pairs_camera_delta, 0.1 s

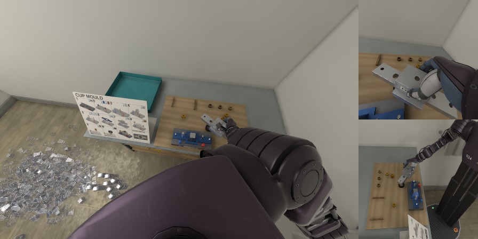R 230 34 660, -30 18 94, 67 -66 34, 49, tips 13 8 105, 16 70 105, 2 70 105, -11 70 102, -23 69 92. Base. Head -28 62. Camera 769, 0 -47 -88

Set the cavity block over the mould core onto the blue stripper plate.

position x=-37 y=+4 z=-10 rotation rx=+0.0 ry=-4.8 rz=-8.8 grip=-15 thumb thumb_x=+4 thumb_y=+55 thumb_z=-27 index index_x=+1 index_y=-31 index_z=-9 middle middle_x=+1 middle_y=-21 middle_z=-6 ring ring_x=+1 ring_y=-9 ring_z=-1 little little_x=+1 little_y=-1 little_z=+0 | base forward=+0 left=+0 turn_left=+0.0
